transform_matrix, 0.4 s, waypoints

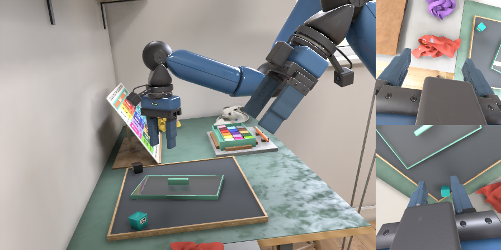R 600 -232 185, 5 -3 -100, -69 72 -6, 43. L 495 131 313, 63 -13 -77, -20 -98 0, 94. Camera 750 650 457, -24 -94 -25, -96 27 -10
right matrix: -0.718 -0.694 0.053 0.600 -0.696 0.717 -0.029 -0.232 -0.018 -0.058 -0.998 0.185; gripper: 0.043
left matrix: 0.751 -0.198 0.630 0.495 -0.152 -0.980 -0.127 0.131 0.642 -0.001 -0.766 0.313; gripper: 0.094

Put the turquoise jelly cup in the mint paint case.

right matrix: -0.783 -0.622 0.000 0.701 -0.622 0.783 -0.001 -0.142 0.000 -0.001 -1.000 0.174
left matrix: 0.751 -0.199 0.630 0.495 -0.152 -0.980 -0.127 0.131 0.642 0.000 -0.766 0.313
